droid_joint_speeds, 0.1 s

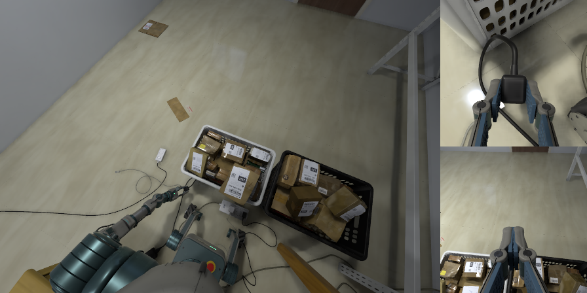R joints 137 49 -38 106 -109 102 37, 590 -277 1084, 88 15 -46, 16 -99 0, 0. L joints 7 28 -17 71 -67 17 -107, 343 296 128, 57 -37 -73, -56 -83 -2, 29. Torso joints 18. Base. Head 26 69. Camera 376 24 1240, 32 16 -93, 44 -90 0

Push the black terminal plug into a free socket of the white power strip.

[0.08, 0.03, -0.09, -0.02, 0.05, -0.04, 0.02, 1.00, -0.15, -0.25, 0.34, 0.07, 0.21, 0.02, -0.18, 1.00, 0.005, 0.000, 0.000, 0.00, 0.00, 0.00]
